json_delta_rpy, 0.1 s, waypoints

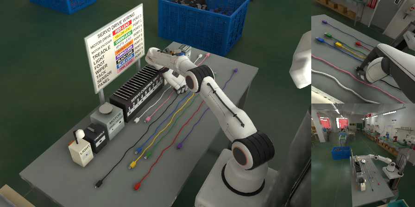R 585 -447 20, 2 -26 -97, -100 -5 -1, 2, tips 22 49 175, 23 81 177, 9 64 90, -14 59 81, -31 59 73. Base. Camera 8 720 1095, 40 -62 -67, -84 -54 -1

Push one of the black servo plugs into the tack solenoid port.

{"arm": {"position": {"x": -1.0, "y": 1.7, "z": -0.1}, "rotation": {"roll": 0.4, "pitch": 0.2, "yaw": -0.1}, "grip": 0.00, "thumb": {"thumb_x": 1.0, "thumb_y": 16.6, "thumb_z": -5.6}, "index": {"index_x": 2.7, "index_y": -15.0, "index_z": -5.8}, "middle": {"middle_x": -0.1, "middle_y": 0.0, "middle_z": -0.4}, "ring": {"ring_x": -0.9, "ring_y": 1.6, "ring_z": -0.9}, "little": {"little_x": 0.6, "little_y": -0.4, "little_z": 0.5}}, "base": {"forward": 0.1, "left": 0.9, "turn_left": 0.0}}
